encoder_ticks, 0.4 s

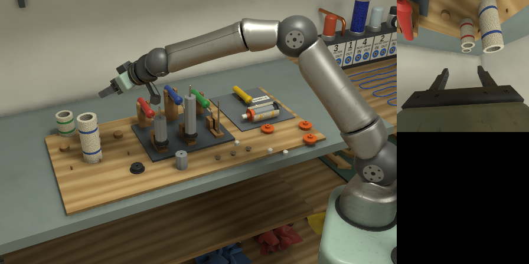R joints 12 35 19 78 -61 21 58, 813 -23 228, 82 -15 -55, 17 99 -1, 70. Torso joints 466. Base. Camera 144 995 825, 30 -79 -54, -94 -35 -1
2179,2445,2269,2938,1352,2287,2704,70,466,0,0,2048

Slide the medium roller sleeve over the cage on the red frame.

2313,2669,2579,2676,1513,2402,2193,70,466,0,0,2048
